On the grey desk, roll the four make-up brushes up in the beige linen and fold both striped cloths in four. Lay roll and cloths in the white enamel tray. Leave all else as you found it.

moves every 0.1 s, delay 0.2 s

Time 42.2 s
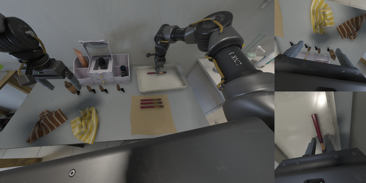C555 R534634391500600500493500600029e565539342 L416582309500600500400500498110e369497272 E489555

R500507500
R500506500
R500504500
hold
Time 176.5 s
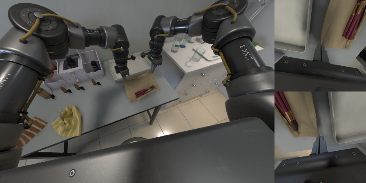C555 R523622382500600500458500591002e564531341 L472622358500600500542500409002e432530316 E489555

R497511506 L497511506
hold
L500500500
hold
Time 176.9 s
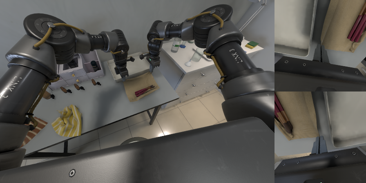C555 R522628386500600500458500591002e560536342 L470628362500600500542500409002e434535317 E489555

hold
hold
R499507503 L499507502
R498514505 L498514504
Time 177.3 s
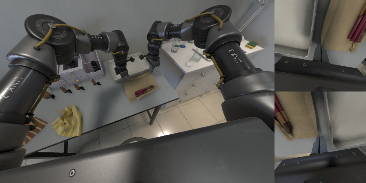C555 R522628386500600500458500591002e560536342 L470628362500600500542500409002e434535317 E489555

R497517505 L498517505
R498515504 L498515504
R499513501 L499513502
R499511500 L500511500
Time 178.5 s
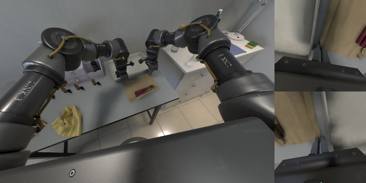C555 R521638388500600500458500591006e555542343 L469638364500600500542500409006e435543317 E489555

hold
hold
hold
L500499500
R500496500 L500496500
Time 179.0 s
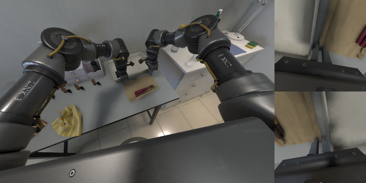C555 R521638388500600500458500591012e555542343 L469638364500600500542500409012e435543317 E489555

R501491500 L500491500
R501484500 L499484499e498486499
R501481500 L498481499e498482498
R501485500 L499486500e499489499
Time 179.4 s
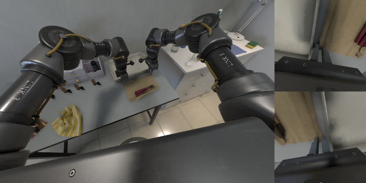C555 R521636388500600500458500591012e556541343 L469636363500600500542500409012e435541317 E489555

Le499496499
L500499501
hold
L500499500
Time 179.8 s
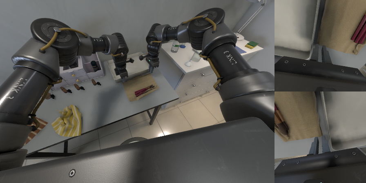C555 R521631388500600500458500591012e557537342 L469631364500600500542500409012e434537317 E489555

hold
hold
L500500499
hold
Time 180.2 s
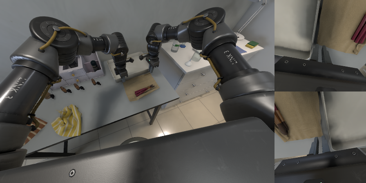C555 R521631388500600500458500591012e557537342 L469631364500600500542500409012e435536317 E489555

hold
hold
R503492484500500500504 L508492486500500500504
R507484468500500500508 L515485472500500500508
R510481460 L519482465
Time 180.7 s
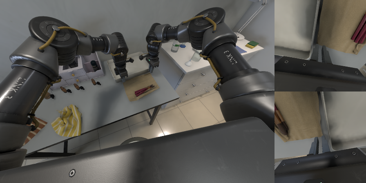C555 R521631388500600500458500591012e557537342 L469631363500600500542500409012e434536317 E489555

R509486462 L519486466
R507494468 L518493470
R506499472499500500505 L517499473499500500505
R506501474e514496497 L517501474
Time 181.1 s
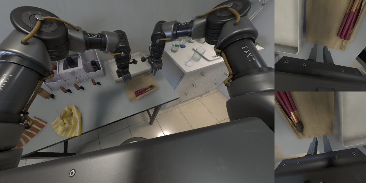C555 R524625375500600501458499591020e570531341 L475625352500600500542500409020e431531316 E489555

R506501475e513495497 L516501474
R505501477 L516501474
R504503479500500500505 L515504476500500500505
R503505483 L515506479
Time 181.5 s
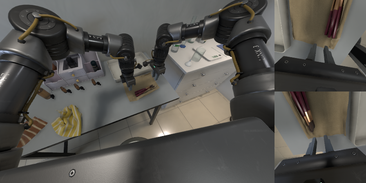C555 R527625364500600500458500591025e577530339 L482625340500600500542500409025e432530316 E489555

R503506486 L514506482
R502504492 L509504488
L504501495
hold
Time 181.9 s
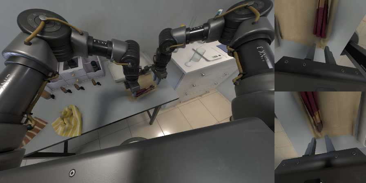C555 R529627356500600500458500591030e580531338 L488627332500600500542500409030e435532316 E489555

hold
hold
hold
hold
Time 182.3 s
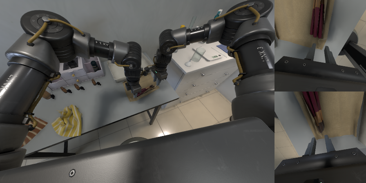C555 R529628356500600500458500591030e581531338 L489628330500600500542500409030e436533316 E489555

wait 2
R502504501 L495503499
R505507502 L490507496
R506509503 L488510495
R505509503500500500494 L489509496500500500490e490503501
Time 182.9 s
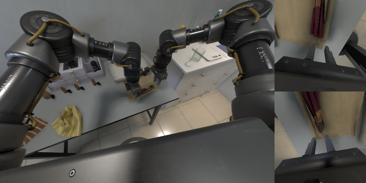C555 R529629356500600500458500591030e581531339 L488628330500600500542500409030e435533316 E489555

R504509502 L492509497e495501500
R503509501 L495509497e496505501
R501509500 L498509498500501500500e498507501
R500509500 L499509500e500506501
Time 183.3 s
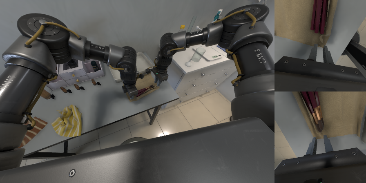C555 R531632357500600500458500591024e582534339 L484632329500600500543500409020e432534317 E489555

R499510500 L499509500
R500509500 L500508500
R500510500 L500508500
R500510500 L500508500
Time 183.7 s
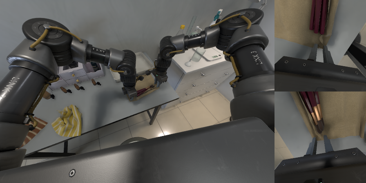C555 R531636357500600500458500591024e582537339 L484636328500600500542500409020e431537317 E489555

L500505500
R500502500 L500502500
hold
hold
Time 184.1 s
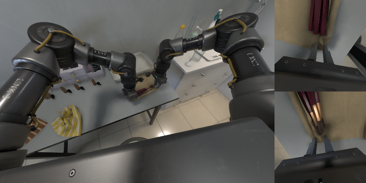C555 R531639357500600500458500591024e581539339 L484638328500600500542500409020e432539317 E489555

R500500500500500500494 L500500500500500500495
R499500501500500500490 L500500500500500500490
R499500501500500500490
R499500501500500500494 L500500500500500500497
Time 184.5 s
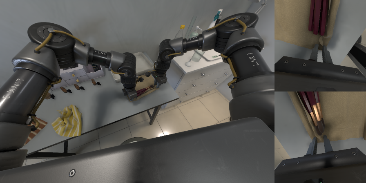C555 R531639357500600500458500591015e581539340 L484638328500600500542500409010e432539317 E489555

hold
R499500501500500500495
L499500500
hold
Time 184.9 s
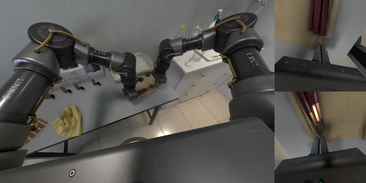C555 R531639358500600500458500591002e581539340 L484638329500600500542500409004e432539317 E489555

hold
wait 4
R501496500 L500497500
R501492499 L500494499
R502490497 L500492497500500500495
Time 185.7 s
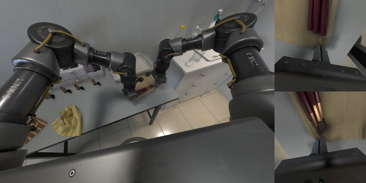C555 R531639358500600500458500591002e581539340 L484638329500600500542500409004e432539317 E489555

R502491496 L500492496
R503491496 L501492496
R503492496 L501492496
R504492495 L502492495
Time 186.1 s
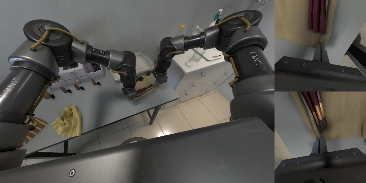C555 R532636357500600500458500591002e582537339 L484636328500600500542500409002e431537317 E489555

R504492494 L502492495
R505491493 L502492494
R505492492 L502493493
R506494491 L502494492
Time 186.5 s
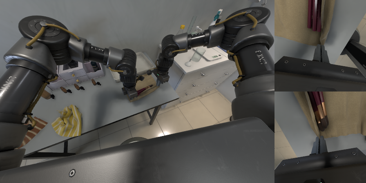C555 R533633355500600500458500591002e584535338 L485633326500600500542500409002e431535317 E489555

R505494491e504494497 L502494492
R505495491e504494497 L503495492
R505496490e505495497 L503496492
R505497490 L503497492
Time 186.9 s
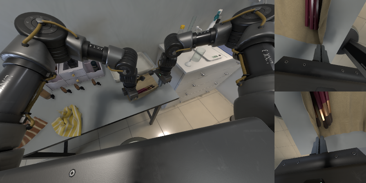C555 R535630352500600500458500591002e587533337 L485630323500600500542500409002e431533316 E489555

R505497490 L504497492
R505497490 L504498491
R505498490 L504498491
R503499493
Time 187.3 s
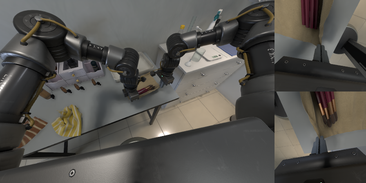C555 R537629348500600500458500591002e590531336 L487629320500600500542500409002e432532316 E489555

L501499498
L500500500
hold
hold
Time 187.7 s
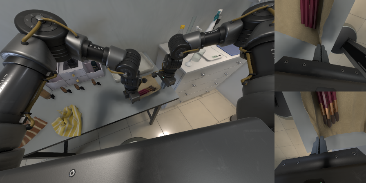C555 R539628345500600500458500591002e592531335 L488628318500600500542500409002e433532316 E489555

hold
R504501497 L503501498
R507501493 L505501496
R509502491 L507502495
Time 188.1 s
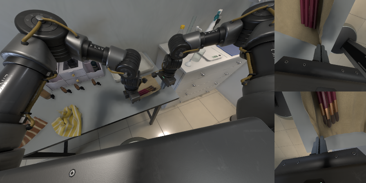C555 R539628345500600500458500591002e592531335 L488628318500600500542500409002e433532316 E489555

R509501492 L507501495
R509502492 L506501495
R508501492 L505501495
R508501491 L506502494
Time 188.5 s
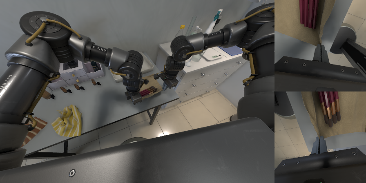C555 R542629342500600500458500591002e595532334 L490629316500600500542500409002e435533316 E489555

R508500491 L506501494
R509501490 L506501493
R508501490 L506501493
R506501492 L505501494
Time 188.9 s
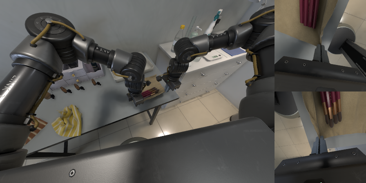C555 R545629339500600500458500591002e599532332 L493629314500600500542500409002e438534316 E489555

R504500496499500499500 L503500497e504497499
R502497500496500498500 L500497500497500498500
R498494504493500497500 L498494504493500497500
R495492508491500496500 L496492509491500496500
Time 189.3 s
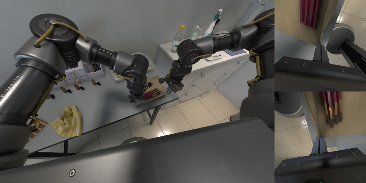C555 R548630336500600500458500591002e601533331 L495629312500600500542500409002e440534316 E489555

R493492511491500495500 L494492512491500495500
R495493512492500495500 L494494512491499496500
R495495512492500496500e478494508 L495496511492500496500
R496497511493500497500e479496507 L495497510493500497500
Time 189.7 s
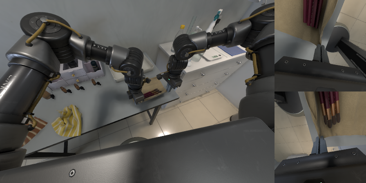C555 R547627338505599489458512590002e596530333 L493627314505599489541488410002e434533316 E489555

R495498511493500497500 L495497511493500497500
R495499511493500496500 L495498512492500497500
R494499511493500496500 L495499511493500497500
R496499507 L496500507496500498500
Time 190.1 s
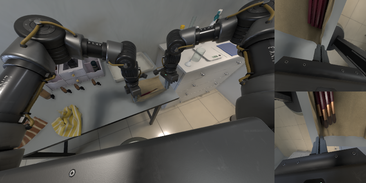C555 R544625343510597478459524588002e587529336 L491625319510597479541476412002e429535317 E489555

hold
R501500500500500500500
L501499499500500500500
R500500500
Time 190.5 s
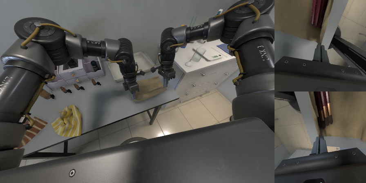C555 R543625346514595472460531586002e581529338 L490625322513595472540469414002e428536317 E489555

hold
hold
hold
hold
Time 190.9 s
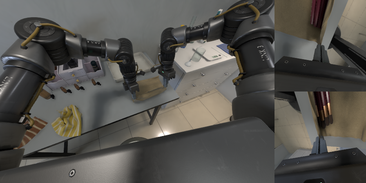C555 R543625346513595472460531586002e580529338 L490625322513595472540469414002e428536317 E489555

hold
R498502505496500498500e484498503 L498502506496500498500
R496504510492500496500e467497506 L496504511492500496500
R495506514490500495500e458503508 L494506514490500495500
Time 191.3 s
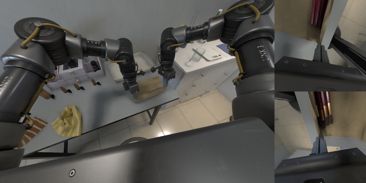C555 R543625346513595472460531586002e580529338 L490625322513595472540469414002e428536317 E489555

R495507514490500495500e457511508 L494507513490500495500
R496509513490500496500e457515506 L495509512490500495500
R496510512491500496500e452516504 L496510511491500496500
R496511511491500496500 L496511510491500496500
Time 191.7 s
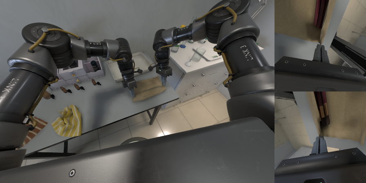C555 R542627351519590460462544582002e566531341 L488627327518590461538457418002e429540317 E489555

R496511510492500496500 L496511509492500497500
R497510508495500497500 L496511507495500498500
R498509506 L498509506
R499508504 L499507504
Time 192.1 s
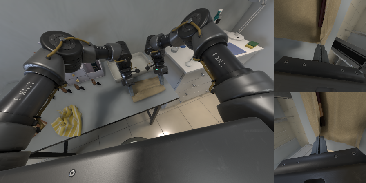C555 R540631355523583449465556575002e547539342 L486631331523583449535444425002e435545318 E489555

R499507503 L499507503
R499506503 L498506503
R499505502 L498505502
R500504500 L499503501
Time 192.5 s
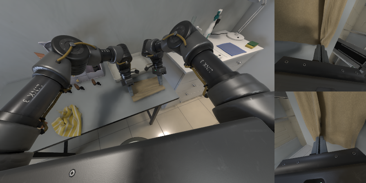C555 R539635358524582448466557574002e540546341 L485635333524582448534443425002e438548318 E489555

hold
hold
hold
hold
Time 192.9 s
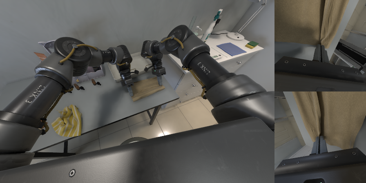C555 R539636358524582448466557574002e539549341 L485636334524582448534443425002e439549317 E489555

hold
R500502500 L500502500
R501504501 L499505500
R501504501 L499506500499500500500
L499504501
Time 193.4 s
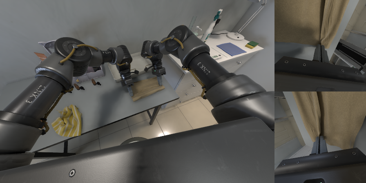C555 R539637358524582448466557574002e539549341 L485637334524582448534443425002e439549318 E489555

hold
hold
hold
hold
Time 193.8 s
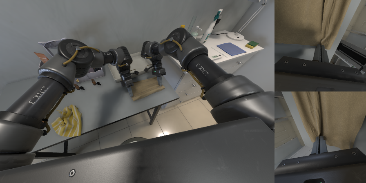C555 R539638358524582448466557574002e538551341 L485638334524582448534443426002e440551317 E489555

R500500500501500500510 L500501499500500500510
R500500500501500501505 L500500499500500500506
R500500500500500501508 L499501500500500500505
hold
hold
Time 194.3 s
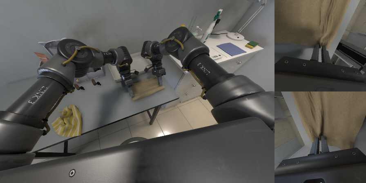C555 R539638358524583449465556575012e540550342 L485638334524582448534443426006e440550318 E489555

hold
L500502500501500501500
R500498501502500501500 L499500501503500502500
R499495504505500502500 L498497501505499502500
